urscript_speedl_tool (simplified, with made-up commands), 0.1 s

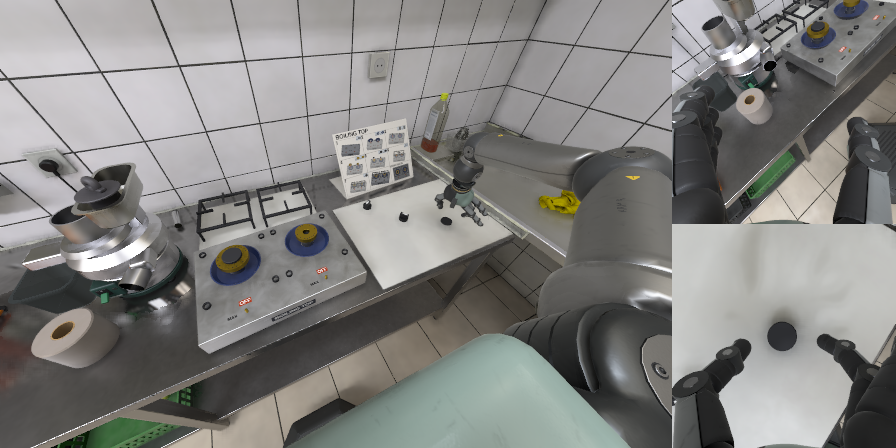R 442 566 639, 25 93 28, 81 -4 -59, 67, tips 0 -43 145, 23 102 129, 0 41 147, -23 103 129. L -528 313 -64, 13 51 85, 90 30 -32, 126, tips 0 76 145, 23 -74 147, 0 -74 147, -23 -74 147. Base. Head -24 45. Camera 1473, 0 71 71, 100 0 0

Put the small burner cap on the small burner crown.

right: speedl(in_tool([-0.019, -0.003, 0.046, 0.00, 0.00, 0.00]), a=5)
right: rq_move(129)
right: set_thumb([0.000, 0.029, 0.000])
right: set_index([0.000, 0.000, 0.000])
right: set_middle([0.000, -0.030, 0.000])
right: set_ring([0.000, 0.000, 0.000])
left: speedl(in_tool([0.000, 0.000, 0.000, 0.00, 0.00, 0.00]), a=5)
left: rq_move(0)
left: set_thumb([0.000, 0.000, 0.000])
left: set_index([0.000, 0.000, 0.000])
left: set_middle([0.000, 0.000, 0.000])
left: set_ring([0.000, 0.000, 0.000])
set_base([0.000, 0.000, 0.00])
set_head([0.00, 0.00])
